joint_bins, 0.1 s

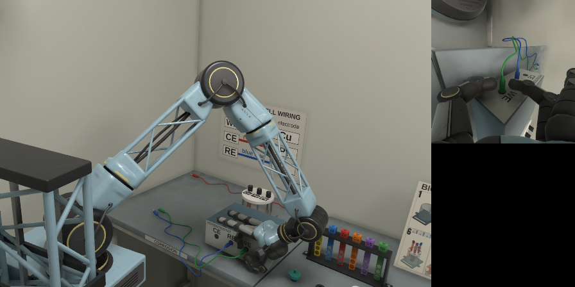R joints 29 45 -28 110 49 82 -169, 483 -273 853, 11 75 -65, 12 64 76, 20, tips 0 -23 158, 30 124 157, 0 20 160, -30 124 157. Torso joints 434. Base. Camera -601 -666 1597, 86 40 -31, 44 -90 5

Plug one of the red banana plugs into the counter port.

128 125 127 129 126 129 129 34 128 128 128 128 128 128 128 128 128 128 128 128 128 128 128 128
